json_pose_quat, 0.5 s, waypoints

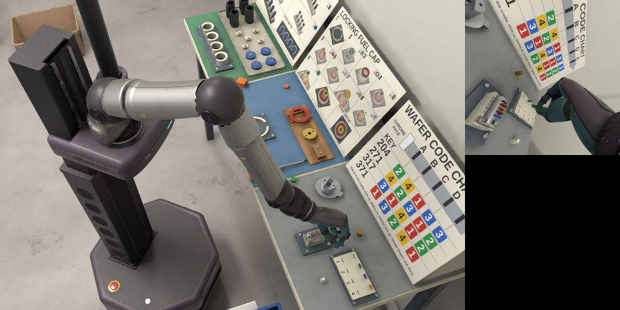R 687 13 92, 47 -37 -80, 77 61 17, 0, tips 15 42 124, 17 55 125, 7 44 67, -10 41 60, -22 40 54. Base. Camera 674 -592 1275, -25 53 -81, 92 40 -3
{"arm": {"position": [0.687, 0.013, 0.092], "rotation": [0.309, 0.438, 0.842, -0.059], "gripper": 0.000, "thumb": [0.015, 0.042, 0.124], "index": [0.017, 0.055, 0.125], "middle": [0.007, 0.044, 0.067], "ring": [-0.010, 0.041, 0.060], "little": [-0.022, 0.040, 0.054]}, "base": [0.000, 0.000, 0.000]}

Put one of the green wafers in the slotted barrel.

{"arm": {"position": [0.629, 0.048, 0.078], "rotation": [0.309, 0.438, 0.842, -0.062], "thumb": [0.016, 0.048, 0.122], "index": [0.018, 0.049, 0.123], "little": [-0.021, 0.040, 0.054]}}
